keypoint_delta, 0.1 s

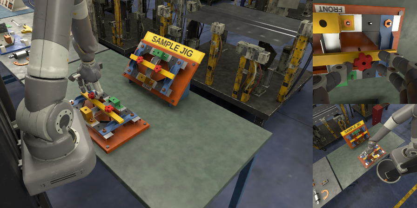R -306 685 1012, -7 98 20, -66 -19 73, 49, tips 0 -38 176, 30 36 178, 0 35 178, -30 125 157. Base. Camera 812, 1 60 80, 100 -1 0

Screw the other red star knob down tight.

R506501506495499512473501470t500501500i500500500m500500500r500500500 B500500500
